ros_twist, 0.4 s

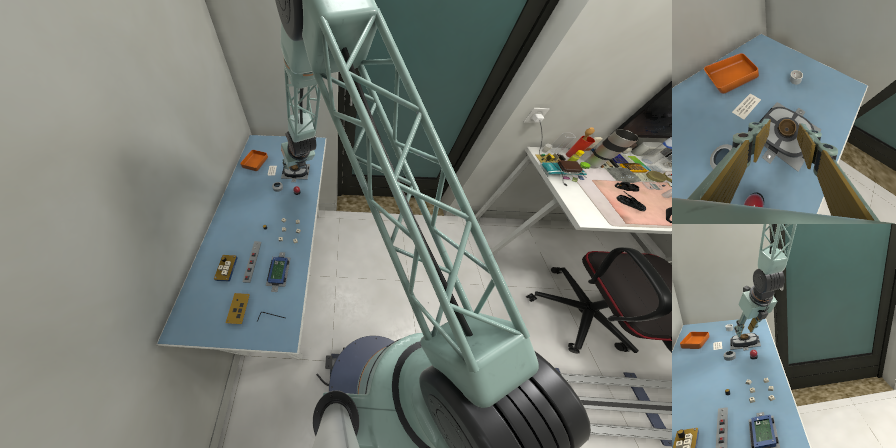R 918 471 84, 55 29 -79, 47 -88 0, 55. Camera 51 213 845, 56 3 -83, 5 -100 0

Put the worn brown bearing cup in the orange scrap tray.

twist: {linear: {x: 0.056, y: 0.011, z: -0.021}, angular: {x: 0.00, y: 0.00, z: 0.00}}
gripper: {position: 0.055}
